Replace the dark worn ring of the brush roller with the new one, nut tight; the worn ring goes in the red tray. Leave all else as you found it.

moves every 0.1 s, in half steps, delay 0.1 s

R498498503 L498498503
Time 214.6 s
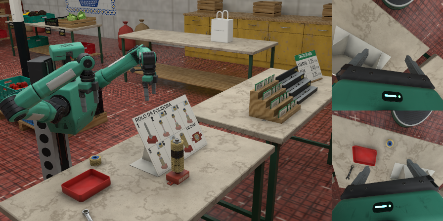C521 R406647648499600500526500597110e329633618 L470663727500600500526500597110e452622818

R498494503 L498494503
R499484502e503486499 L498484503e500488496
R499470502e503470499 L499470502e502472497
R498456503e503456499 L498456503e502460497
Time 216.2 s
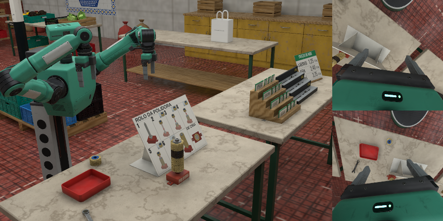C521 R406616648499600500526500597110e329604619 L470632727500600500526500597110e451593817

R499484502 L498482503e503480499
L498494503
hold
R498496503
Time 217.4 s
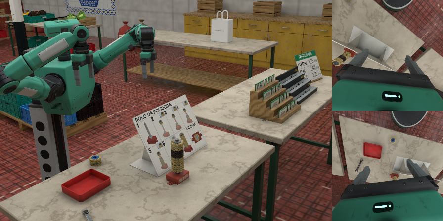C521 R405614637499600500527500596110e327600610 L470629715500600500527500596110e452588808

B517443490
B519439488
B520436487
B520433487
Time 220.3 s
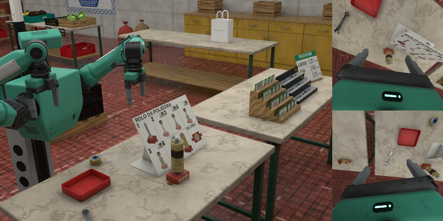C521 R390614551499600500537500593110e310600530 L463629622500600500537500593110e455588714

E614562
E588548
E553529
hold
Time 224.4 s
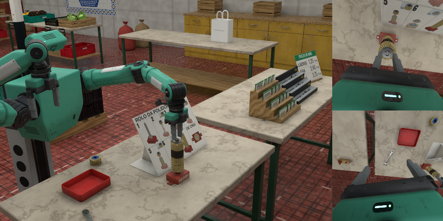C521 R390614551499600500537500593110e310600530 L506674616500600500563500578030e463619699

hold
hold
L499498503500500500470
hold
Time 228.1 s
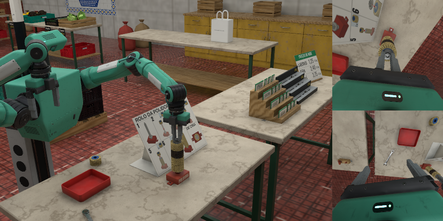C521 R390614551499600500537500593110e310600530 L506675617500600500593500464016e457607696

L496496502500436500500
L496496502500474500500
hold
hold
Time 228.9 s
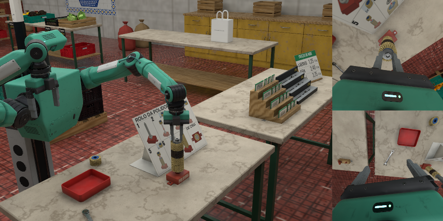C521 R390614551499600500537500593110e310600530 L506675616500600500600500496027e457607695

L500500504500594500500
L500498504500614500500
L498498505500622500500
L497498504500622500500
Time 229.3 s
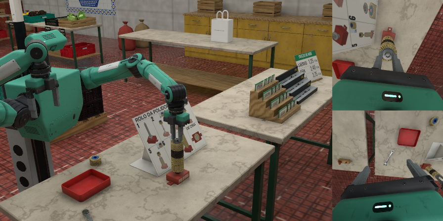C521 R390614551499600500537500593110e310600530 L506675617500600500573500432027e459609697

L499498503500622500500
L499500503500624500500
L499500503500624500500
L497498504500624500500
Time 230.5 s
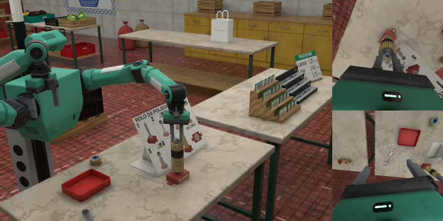C521 R390614551499600500537500593110e310600530 L506675617500600500404500529027e463618699

L499498503500622500500
L497498504500624500500e500508496
L497498504498624501500
L499498503500624500500
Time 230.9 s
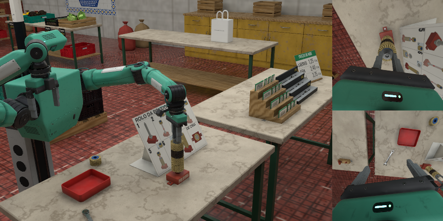C521 R390614551499600500537500593110e310600530 L506675616500600500463500593027e463620700

L499500503500622500500
L498498501501614502500
L498498505501574502500
L497498504500530500500
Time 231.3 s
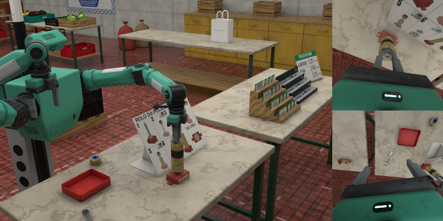C521 R390614551499600500537500593110e310600530 L506675616500600500544500590027e464622700

hold
hold
L499498503500496500473
L499498503500488500500
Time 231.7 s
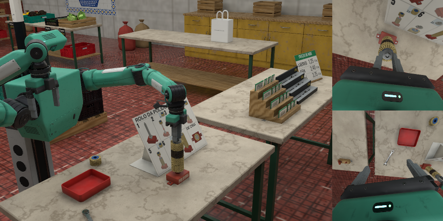C521 R390614551499600500537500593110e310600530 L506675616500600500549500587027e464622700

L497498504500464500500
L498498505500434500500
L498498505500406500500e495492494
L498498505499388498500
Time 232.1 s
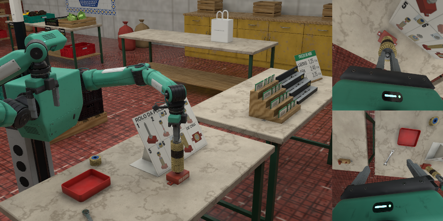C521 R390614551499600500537500593110e310600530 L506675616500600500517500599016e464622700

L498498505499378498500
L498498505500376500500
L498498505500376500500
L498498505500376500500
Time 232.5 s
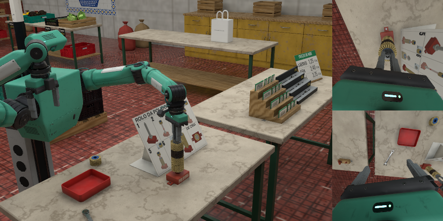C521 R390614551499600500537500593110e310600530 L506675616500600500436500576016e463619700

L499498507500376500500
L499498507500376500500e493486490
L497498508500376500500
L497498508502376499500
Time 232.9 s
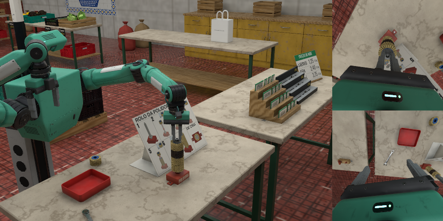C521 R390614551499600500537500593110e310600530 L506675616500600499400500498016e462617699

L497498508502376499500
L496498506502376499500
L496498506500376500500
L496498506500376500500
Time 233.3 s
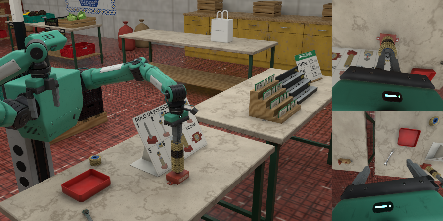C521 R390614551499600500537500593110e310600530 L506675616500600499439500420016e462615699

L496498506501376502500
L496498506501376502500
L496498506500376500500
L496498506500376500500e490486487
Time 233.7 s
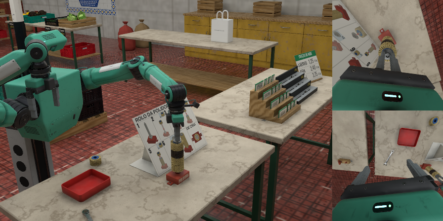C521 R390614551499600500537500593110e310600530 L506675616500600500524500403016e461612698

L495498504500376500500
L495498504500376500500
L495498504500376500500
L497498504500384500500
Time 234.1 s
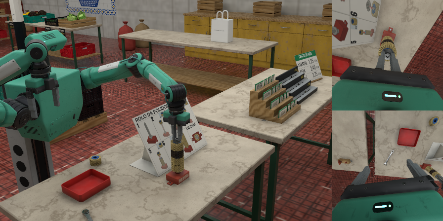C521 R390614551499600500537500593110e310600530 L506675616500600500591500458016e459609697

L497498504500426500500
L497498504500470500500
hold
hold
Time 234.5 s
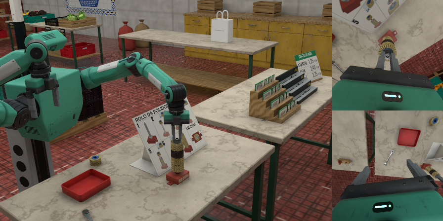C521 R390614551499600500537500593110e310600530 L506675617500600500600500502016e458607696

L497498504500504500511
L497498504500512500500
L497498504500536500500
L499498503500564500500
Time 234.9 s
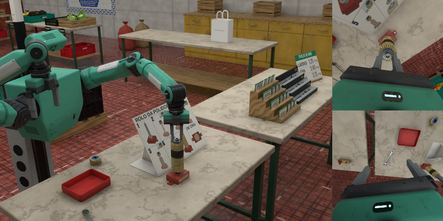C521 R390614551499600500537500593110e310600530 L506675617500600500600500496027e458607696

L499498503500594500500
L500498504500612500500
L497498504500620500500
L497498504500624500500e505516497
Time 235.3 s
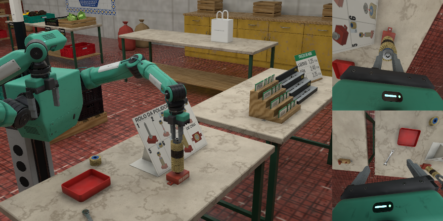C521 R390614551499600500537500593110e310600530 L506675617500600500574500432027e459610697

L497500504500624500500
L499498503500624500500
L499498503500624500500
L499498503500622500500
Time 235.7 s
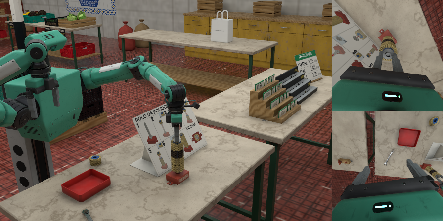C521 R390614551499600500537500593110e310600530 L506675616500600500492500400027e461612698

L497500504500622500500
L497498504500624500500
L499498503500624500500e501512493
L499498503501624502500
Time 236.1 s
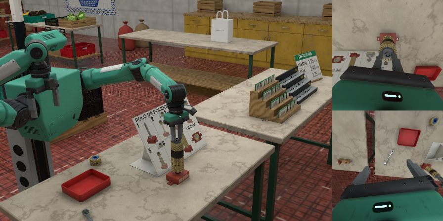C521 R390614551499600500537500593110e310600530 L506675617500600500418500443027e462615699

L496498502501624502500
L497498504500622500500
L499498503500622500500
L499498503500624500500
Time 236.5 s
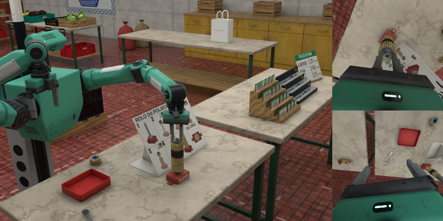C521 R390614551499600500537500593110e310600530 L506675616500600500404500529027e463618699

L497498504500624500500
L498498505500624500500
L499498503501624502500
L499500503501622502500e498508490
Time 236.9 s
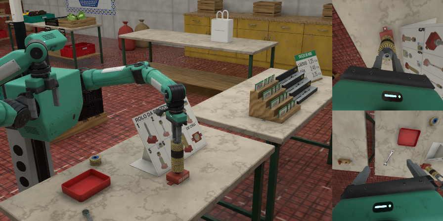C521 R390614551499600500537500593110e310600530 L506675617500600500463500593027e463620700

L497498504501622502500
L497496504500616500500
L499498503498574501500
L499500503500528500500
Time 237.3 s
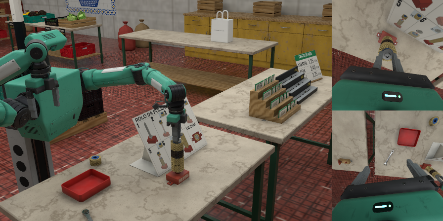C521 R390614551499600500537500593110e310600530 L506675616500600500537500593027e464621700

L499498503500504500500
hold
L497498504500498500473
L497498504500496500500
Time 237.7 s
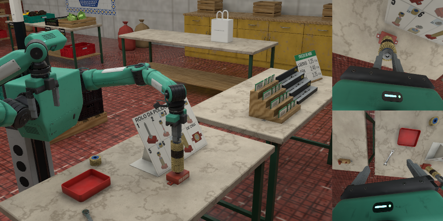C521 R390614551499600500537500593110e310599530 L506675616500600500549500587027e464621700

L499498503500490500500
L500498504500466500500
L500498504500436500500
L500498504499406498500
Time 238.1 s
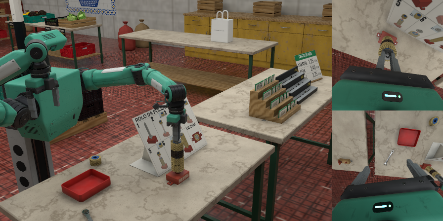C521 R390614551499600500537500593110e310599530 L506675616500600500533500594016e464621700

L500498504499386498500
L500498504499378498500
L498498505500376500500e494490492
L498498505500376500500
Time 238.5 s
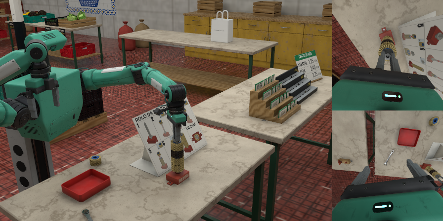C521 R390614551499600500537500593110e310599530 L506675616500600500454500589016e463620700

L499498507499376498500
L499498507502376499500
L499498507502376499500
L499498507502376499500
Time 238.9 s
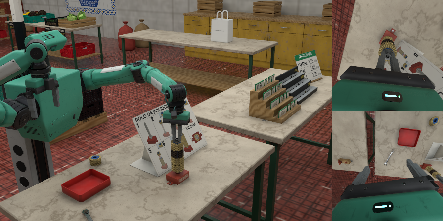C521 R390614551499600500537500593110e310600530 L506675616500600500402500519016e463618699

L497498508500376500500
L497498508500376500500e494488492
L497498508502376499500
L496498506502376499500
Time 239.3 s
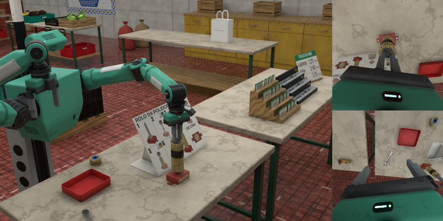C521 R390614551499600500537500593110e310600530 L506675616500600499424499435016e462615699

L496498506500378500500
L496498506501378502500
L496498506501376502500
L496498506500376500500
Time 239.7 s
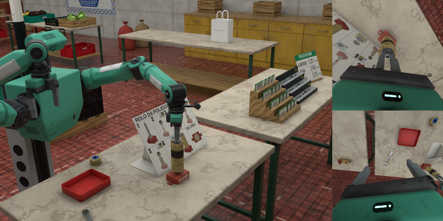C521 R390614551499600500537500593110e310600530 L506675616500600499503499400016e461613698

L495498504500376500500e489486485
L495498504500376500500
L495498504500378500500
L495498504500378500500
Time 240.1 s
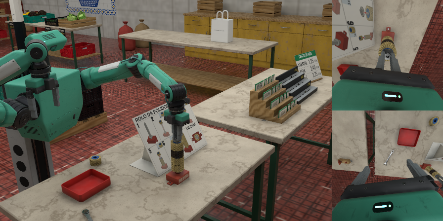C521 R390614551499600500537500593110e310600530 L506675616500600500580500440016e459610697

L497498504500384500500
L497498504500426500500
L497498504500472500500
hold
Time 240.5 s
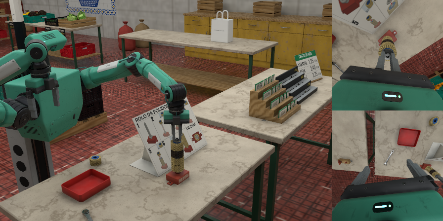C521 R390614551499600500537500593110e310600530 L506675617500600500600500501016e458607696

hold
L497498504500502500511
L497498504500510500500
L497498504500536500500
L499498503500566500500
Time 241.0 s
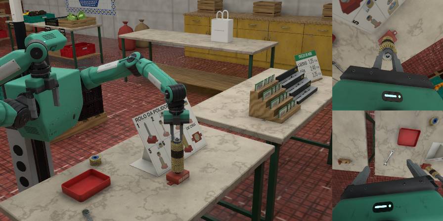C521 R390614551499600500537500593110e310600530 L506675617500600500600500499027e458607696

L499498503500594500500
L499500503500612500500
L499498503500620500500
L497498504500624500500
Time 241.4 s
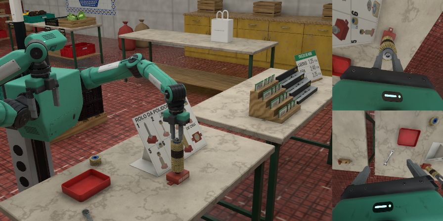C521 R390614551499600500537500593110e310600530 L506675616500600500580500441027e459610697

L497498504500624500500e505514496
L499500503500624500500
L499498503500622500500
L497498504500622500500
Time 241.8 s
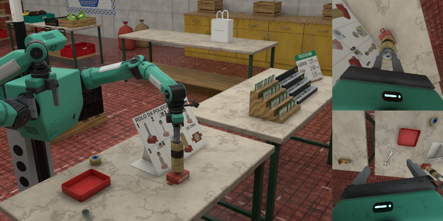C521 R390614551499600500537500593110e310600530 L506675616500600500504500400027e461612698

L497498504500624500500
L499498503500624500500
L499498503501624502500
L499498503501624502500
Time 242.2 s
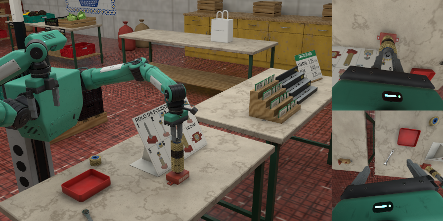C521 R390614551499600500537500593110e310600530 L506675616500600500424500435027e462615699

L497498504500624500500
L497498504500622500500e500508496
L497498504500622500500
L499498503498624501500
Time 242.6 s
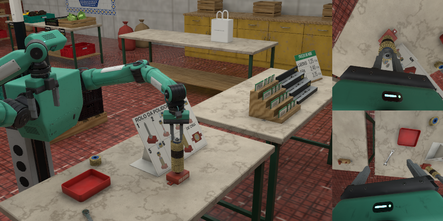C521 R390614551499600500537500593110e310600530 L506674617500600500402500518027e463618699

L499498503499624503500
L499498503500624500500
L497500504500624500500
L498498505500622500500
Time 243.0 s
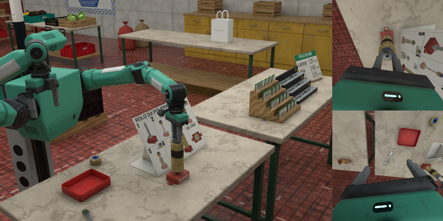C521 R390614551499600500537500593110e310600530 L506674616500600500453500588027e463620700

L497498504500622500500
L499498503500614500500
L499498503500574500500
L499498503500530500500
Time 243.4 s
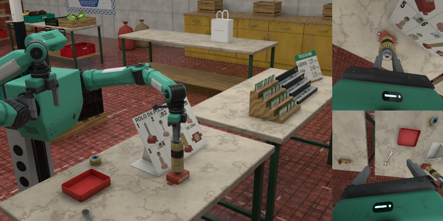C521 R390614551499600500537500593110e310600530 L506674616500600500537500593027e464622700

hold
hold
L497498504500496500473
L497498504500488500500
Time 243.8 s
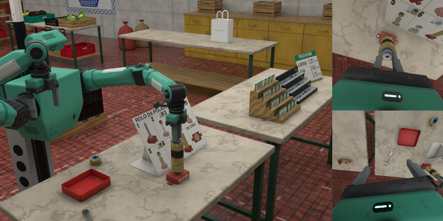C521 R390614551499600500537500593110e310600530 L506674616500600500549500587027e464622700

L499498503500464500500e494494492
L500498504500434500500
L500498504500406500500
L500498504500386500500
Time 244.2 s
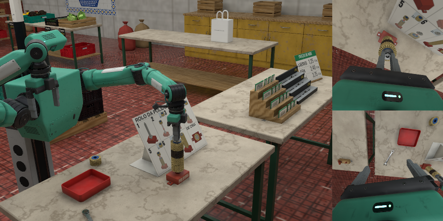C521 R390614551499600500537500593110e310600530 L506674616500600500525500597016e463621700

L500498504500378500500
L500498504500376500500
L498498505502376499500
L499498507502376499500
